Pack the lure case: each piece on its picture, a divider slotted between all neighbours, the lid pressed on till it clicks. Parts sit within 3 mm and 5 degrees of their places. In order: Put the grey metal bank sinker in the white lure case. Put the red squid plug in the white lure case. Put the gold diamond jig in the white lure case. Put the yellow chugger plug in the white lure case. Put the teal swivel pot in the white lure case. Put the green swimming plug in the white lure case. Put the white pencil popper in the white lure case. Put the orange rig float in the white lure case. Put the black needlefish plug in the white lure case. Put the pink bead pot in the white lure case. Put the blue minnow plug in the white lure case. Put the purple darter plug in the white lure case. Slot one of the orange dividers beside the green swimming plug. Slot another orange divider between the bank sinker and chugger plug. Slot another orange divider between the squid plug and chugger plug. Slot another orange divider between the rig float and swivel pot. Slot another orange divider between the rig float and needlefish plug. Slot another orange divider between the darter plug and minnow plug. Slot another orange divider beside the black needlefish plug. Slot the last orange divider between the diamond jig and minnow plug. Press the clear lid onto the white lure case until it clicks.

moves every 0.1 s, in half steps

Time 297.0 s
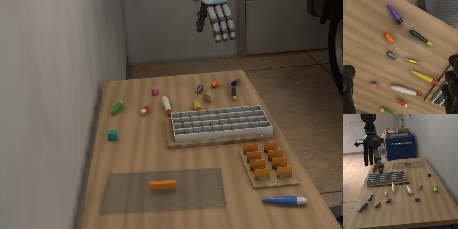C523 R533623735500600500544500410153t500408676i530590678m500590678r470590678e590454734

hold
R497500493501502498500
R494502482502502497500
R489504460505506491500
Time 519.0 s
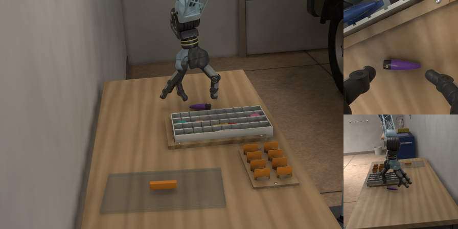C523 R516670694511599496408512537087t500444676i530624657m500554678r470625657e537534606

R500534500
R500524500
R500522500t500502500m500498500e501518498
R500516500m500497500r500499501e501516498
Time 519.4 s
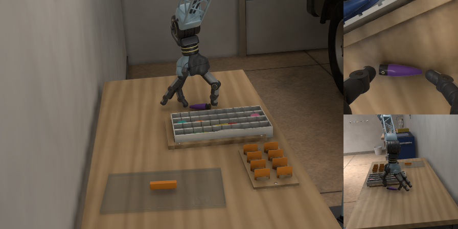C523 R516676694511599496408512537086t500445676i530624657m500554678r470625657e537539607

R500510500t500506500i500497503m500492500r500496503
Rt500501500i500501500m500499500r500499500
Rm500499500r500501499
Ri500501499
hold
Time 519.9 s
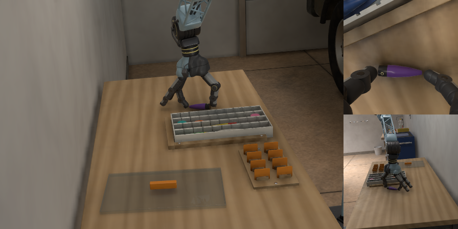C523 R515676694510599496408511537082t500447676i530625657m500551678r470625657e537540607

Rt500502500m500498500
R501500498t500505500m500495500
R501496498
Rt500505500m500495500
R499496502t500502500i500499501m500496500r500499501
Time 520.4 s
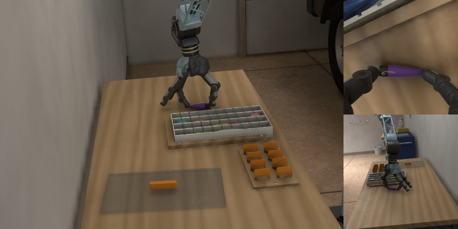C523 R515676694511599496408511537075t500450676i530624657m500548678r470625657e537539607

R500498500t500505500i500494505m500492500r500494505
Rt500506499i500493506m500489499r500493506
Ri500492506m500491499r500492506
Rt500508499i500492506m500491499r500492506
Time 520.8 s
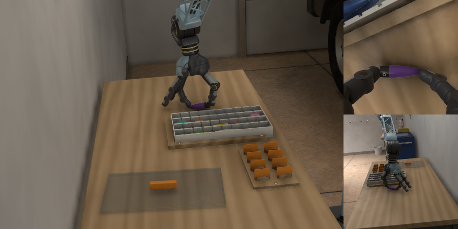C523 R515675694511599496408511537065t500453675i530618662m500541677r470618662e537539607

R499502502t500507500i500492506m500494500r500492506
R499498502t500505500i500492505m500496500r500492505
R500486500t500504500i500492505m500497500r500492505
R499470497t500502500i500497502m500498500r500497502
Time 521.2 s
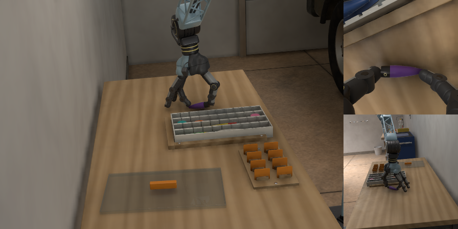C523 R515674694511599496408511537065t500455675i530608669m500543678r470608669e537538607

R497448482500492500500i500503499r500502499
R492434460501484503500t500501500i500506496m500498500r500506496
R484440427502472508500i500507495m500499500r500507495e544448421
R480456399503462511500i500506495r500507495e560456403
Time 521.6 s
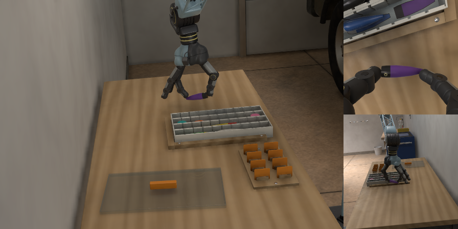C523 R514663686508600497404509526066t500454676i530612667m500543678r470612667e542529598

R477478385503456511500i500506496r500506496e565470406
R480494391503458511500i500504497r500505497e562482418
R483498417501468510500i500503498r500503498e547488439
R490500447499480506500i500502498m500499500r500502498
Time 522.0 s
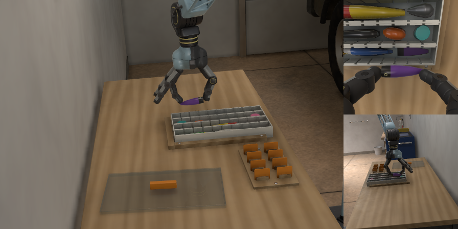C523 R509659665500600501400500498066t500454676i530618662m500543678r470620661e554524581

R496504476499490502500r500502498
Rr500504496
Ri500501499
Ri500501499
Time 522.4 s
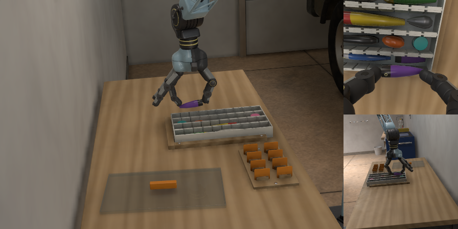C523 R509660662500600500400500494066t500455676i530620661m500543678r470617663e555524579

R500502500i500501499
R500518500r500506495
R500536500499502497500
R500546500500502496500
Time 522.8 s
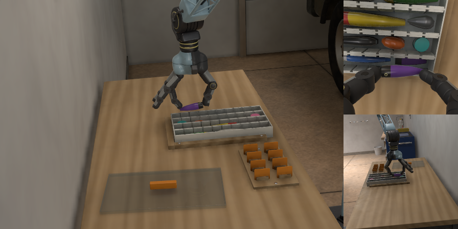C523 R509664662500600500400500494066t500455676i530621660m500543678r470619662e554526580

R500544500500500496500t500500501m500499500r500502498
R501534498499500497500t500500501m500499500r500499501
R500524500t500499500m500501500r500498502
R499516502500500500500
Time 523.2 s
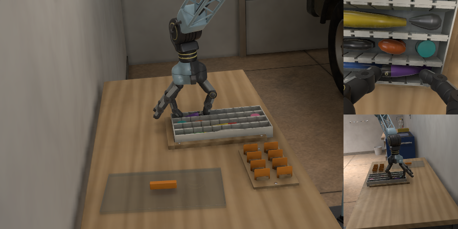C523 R509671661503600500400503495066t500454676i530621660m500543678r470619662e553531582

R500510500t500497499i500501499m500504500r500502498
Rt500494500i500503498m500507500r500504496e502510497
Rt500493500m500507500r500505496
R500500500i500502498r500504496
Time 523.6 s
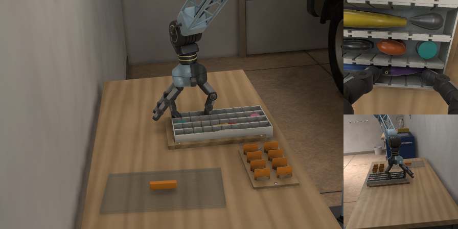C523 R509672661503600500400503494076t500450676i530624658m500549678r470622660e553533581

Rr500503498
hold
R502498501499500502500i500501499r500501499
R503492502500500512500
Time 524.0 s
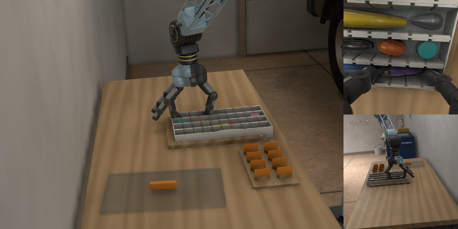C523 R509672661502600500400502494081t500447676i530624657m500551678r470624657e553533581

R506484501498500522500
R509482501499500528500
R507486500499500528500
R502496501498500518500
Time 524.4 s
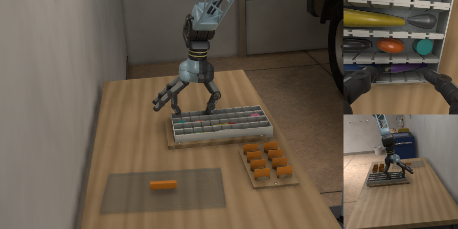C523 R509669662485599499401485494081t500447676i530625657m500551678r470624657e556530578

R496504502
R486506501
R475504499
R472500497e495504504
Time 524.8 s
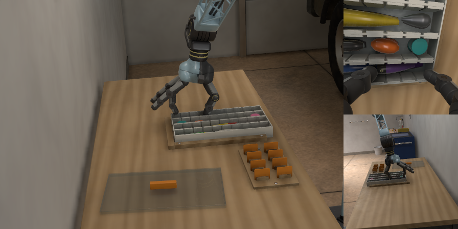C523 R507670662482598498402482494081t500447676i530625657m500551678r470624657e555530579

R474500500
R478500498
R482502498
R489498498
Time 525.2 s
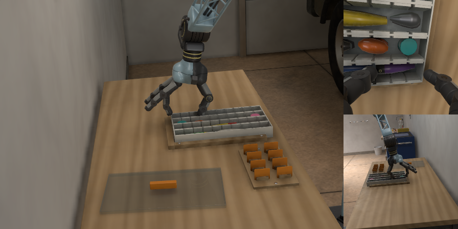C523 R502670661482598498402482495081t500447676i530625657m500551678r470624657e554530580

hold
hold
hold
hold
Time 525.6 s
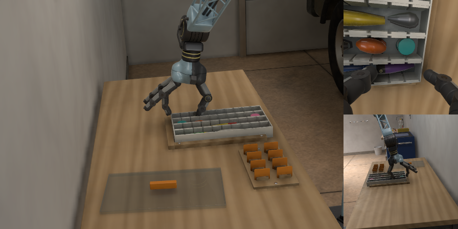C523 R501670661482598499402482495081t500447676i530625657m500551678r470624657e554530580

R502488501
R506476501
R523466500501500498500
R547464501501500494500t500498500m500502500e515468483
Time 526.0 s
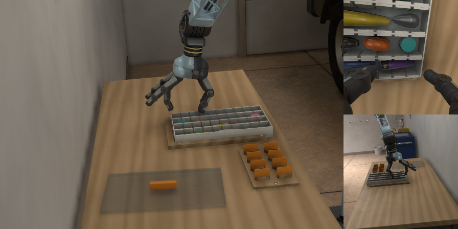C523 R505665661483598499402483494081t500447676i530625657m500551678r470624657e555527579

R574474501501502491500t500495500m500505500e520476479
R597486503500502488500t500492500m500508500e520486479
R613498504501502484500t500489500m500510500e519494481
R616498503501502484500t500488500m500512500e517496484
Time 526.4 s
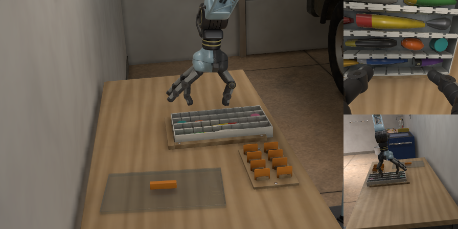C523 R525662662491600500401491496099t500438676i530625657m500560678r470624657e559523575

R617504504501502484500t500487500m500512500e517500480
R616500503501502484500t500487500m500512500e515504483
R616500503501500484500t500486500m500511500e514504485
R612506505501500484500t500488500m500511500e512512488
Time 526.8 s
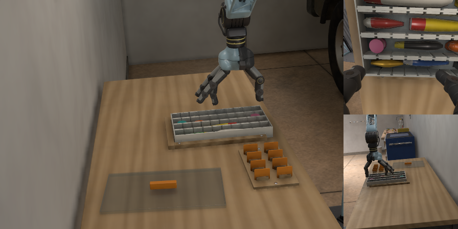C523 R549663663501600500400501496129t500423676i530625657m500575679r470624657e563523571

R592514503499502486500t500487500m500511500e510520492
R567516501499502490500m500511499
R539522501t500490500m500510500
R513518501
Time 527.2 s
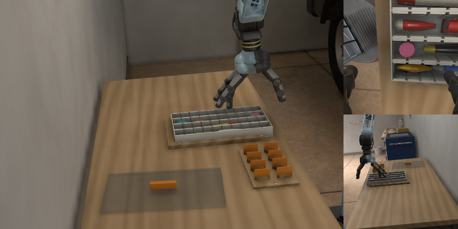C523 R561666663506600500400506497153t500410676i530625657m500589678r470624657e564528570

R503514499m500503500
R500504500501500498500t500498500
hold
hold
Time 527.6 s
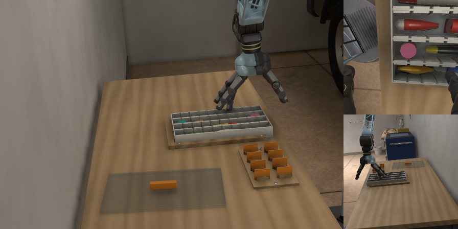C523 R562667663507600500400507497153t500407676i530625657m500590678r470624657e564529570

R497510501
R497520501
R500520500
R500512500
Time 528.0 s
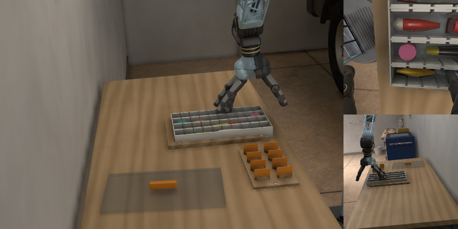C523 R561670663507600500400507497153t500407676i530625657m500590678r470624657e563531571

hold
hold
R492500505498496499500
R485500509498492499500
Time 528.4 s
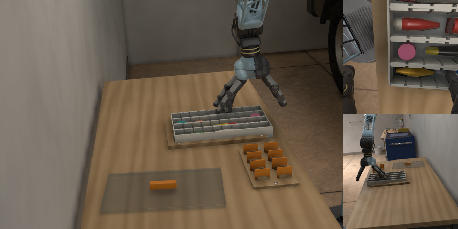C523 R560671664507600500400507495153t500407676i530625657m500591678r470624657e563532571

R480500514501490498500e495510504
R481500512501492498500e498512503
R487500506e497508505
R493500503500498500500e500504500
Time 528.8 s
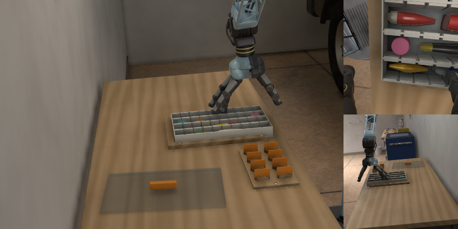C523 R557670665507600500401507491153t500407676i530625657m500591678r470624657e562533572

R499498502e500498500
R498494499
R473494495500504500500
R451496491500508500500
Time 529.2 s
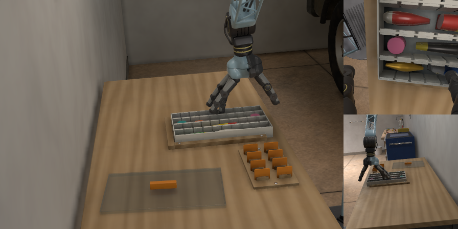C523 R553670665507600500401507492153t500407676i530625657m500591678r470624657e561532572

R458502493e492490509
R485506498
R500506500
R502506501
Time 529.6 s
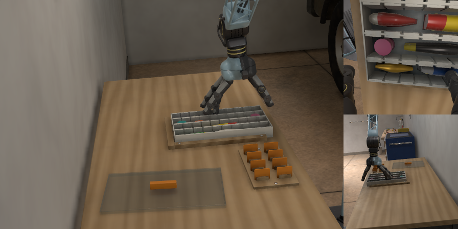C523 R550670664507600500400507494153t500407676i530625657m500591678r470624657e560531573

hold
R500502500
hold
hold
R502502501
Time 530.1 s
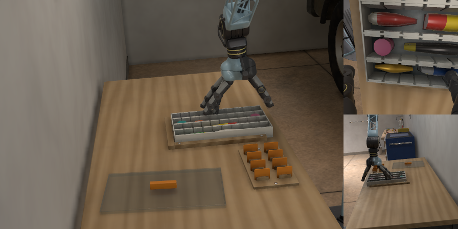C523 R550671664507600500400507494153t500407676i530625657m500591678r470624657e560531573

R503500502
R506500501
R506500501
hold
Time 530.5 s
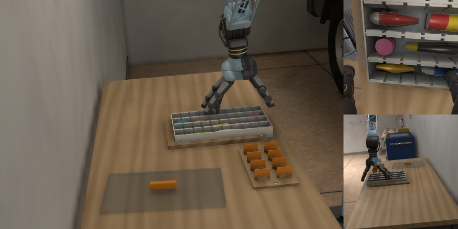C523 R551671664507600500400507494153t500407676i530625657m500591678r470624657e560531573

R502500501m500498501
R502498501
R502492501
R500482500
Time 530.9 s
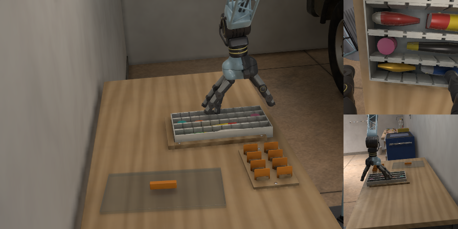C523 R551670664507600500400507494153t500407676i530625657m500590678r470624657e560531573

R493472503498500499500
R472464511490500501500m500501500e476474528
R448464520482500503500e455480554
R424478528474502505500e435498580
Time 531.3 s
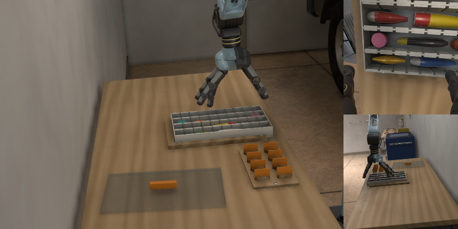C523 R544663667505600492400505493153t500407676i530625657m500591678r470624657e556526578

R411490534468502506500e421502602
R416498533469502504500e423500610
R434500527475502503500e441500593
R456500518482500503500
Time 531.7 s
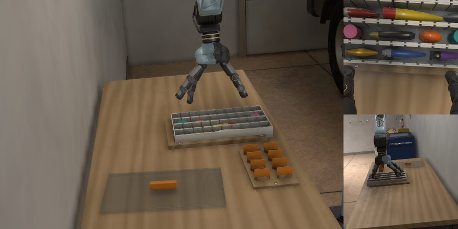C523 R528662673503596473400501494153t500407676i530625657m500591678r470624657e542526598

R480500506
hold
hold
hold
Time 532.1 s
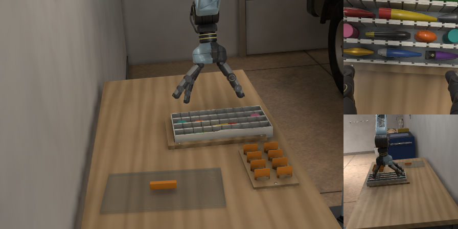C523 R527662673502596471400500493153t500407676i530625657m500591678r470624657e540526602

hold
R501488494
R501470487
R504442474e523450467
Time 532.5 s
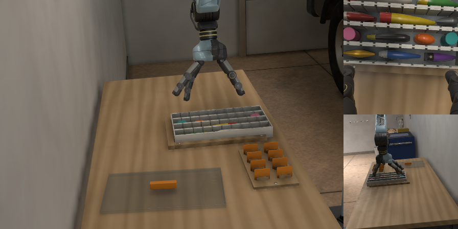C523 R527658671502596471400500494153t500407676i530625657m500591678r470624657e540523601

R503416464e533430457
R505394454e547410447
R505384449500500500500e555400449
R506390452e558402456
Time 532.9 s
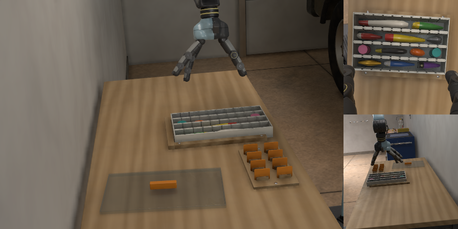C523 R528637662501596471400499494153t500407676i530625657m500591678r470624657e549506591

R505402458e556416459
R503430469
R503456480
R501482491501500498500
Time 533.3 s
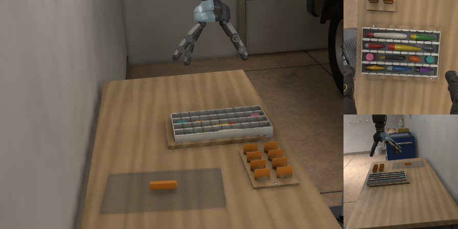C523 R529623656501596471400500494153t500407676i530625657m500591678r470624657e558493585

R499494497
R500500500
hold
R500504500
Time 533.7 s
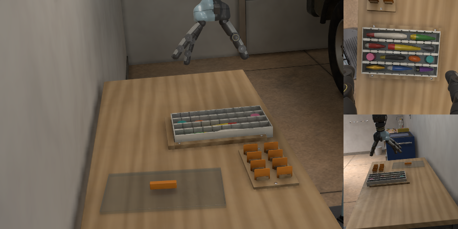C523 R529623656502596472400500494153t500407676i530625657m500591678r470624657e559493584

R504518493503500502500
R511538486507502504500
R521572470515502507500e530552443
R530602460521502511500e550578415
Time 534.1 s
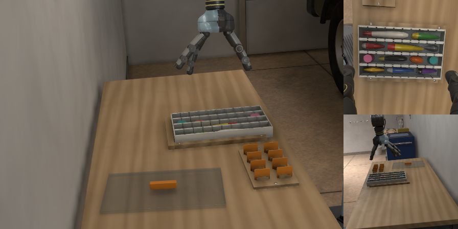C523 R531634652499598478400497495153t500407676i530625657m500591678r470624657e562498579

R536622449528500512500e570596402
R539624449528502512500e580602404
R532616456523500512500e576598418
R524600468520500510500e564590441
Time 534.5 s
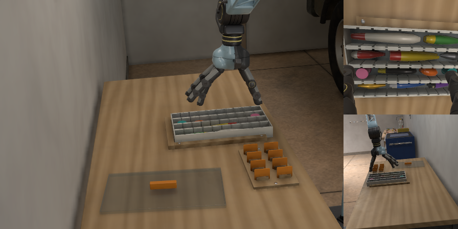C523 R538658643491599495401491494153t500407676i530625657m500591678r470624657e576518561

R514572481e542564462
R507542493505500503500
R501516498
hold
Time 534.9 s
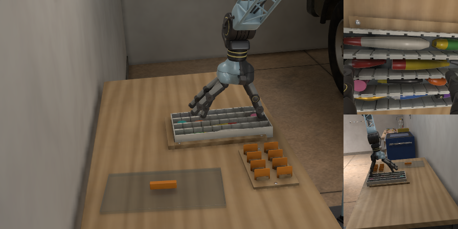C523 R539667642489599499401489494153t500407676i530624657m500591678r470624657e581527556

hold
hold
hold
hold
R500510500
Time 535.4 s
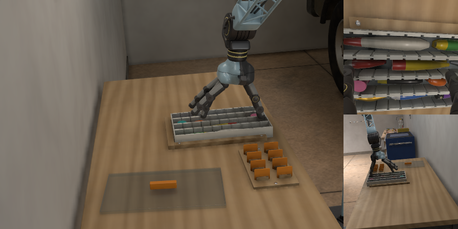C523 R539667641489599499401489494153t500407676i530625657m500591678r470624657e581527556

R500520500
R500520500
R500512500
hold
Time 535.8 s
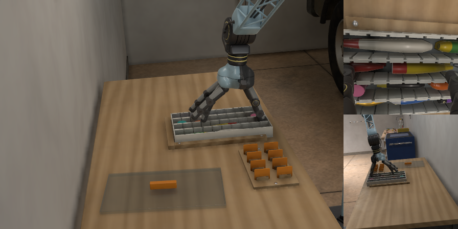C523 R539670641489599499401489494153t500406676i530624657m500591678r470624657e580530557

Rt500501500
hold
Rt500502500
hold
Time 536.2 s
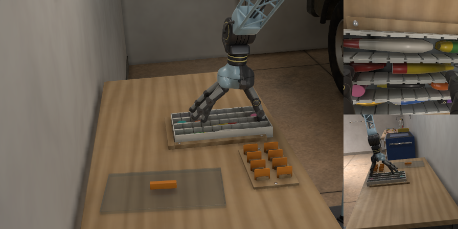C523 R540670641489599499401489494153t500407675i530624657m500591678r470624657e580530557

hold
R498500499t500502501
hold
R497500501
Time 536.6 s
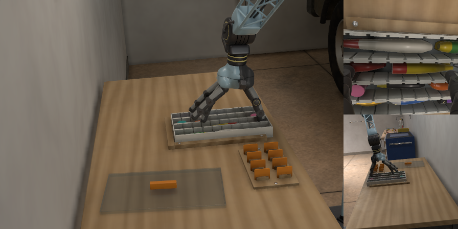C523 R539670641489599499401489494153t500407675i530624657m500591678r470624657e580529557

hold
hold
R500498500
R500494500
R500488500e508496495
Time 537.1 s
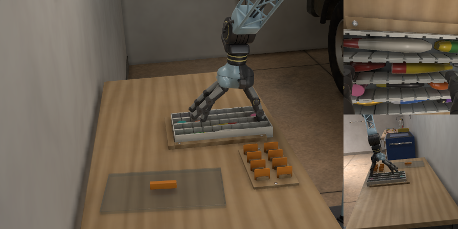C523 R539669641489599499401489494153t500408676i530624657m500591678r470624657e580529557

R500478500e507486497
R509468505496500500500t500499500e494476506
R521464515487500494500e469474523
R539472531479500489500
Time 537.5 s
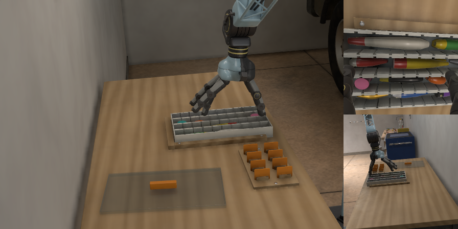C523 R541663642490599496401490494153t500407676i530624657m500591678r470624657e579525558

R554488545469498486500e405508575
R558498547464498485500e402538579
R549504539471498487500e419546575
R535504526480500490500e441530553
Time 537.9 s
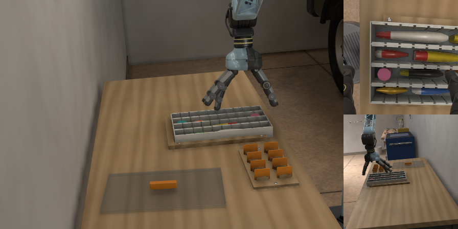C523 R552662650499597475400498494153t500407676i530624657m500591678r470624657e562530572

R520502513490500494500
R507500504495500497500
R500500500
hold
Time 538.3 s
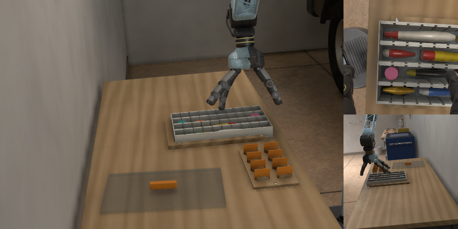C523 R554662652502596471400500494153t500407676i530624657m500591678r470624657e558531576

R496500500503500499500
R484500499507502500500
R467498496515504498500
R440498494528506493500e548486449
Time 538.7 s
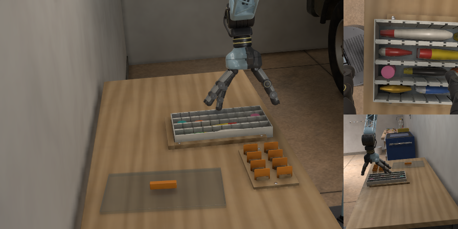C523 R551662652502597475400501496153t500407676i530624657m500591678r470624657e560530574

R425500492536506491500e561488443
R426510490535506493500e553506448
R443518493528506496500
R466518498517504499500
